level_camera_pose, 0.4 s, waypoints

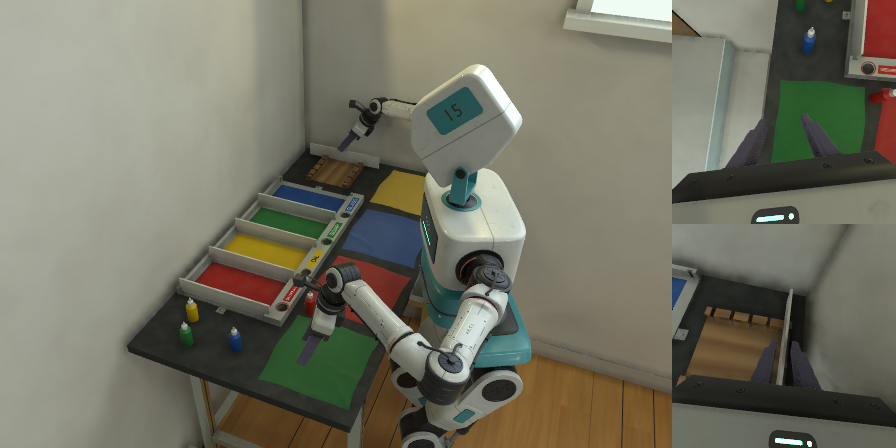R 41 1162 2076, -51 82 28, 38 -7 92, 26. L -63 1099 961, -34 94 4, 13 0 99, 64. Base. Camera 2058, 1 60 80, 100 -1 0
R510790769449582528538493592026 L484775490466594504513500599064 B500500500

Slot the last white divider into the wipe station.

R511801770
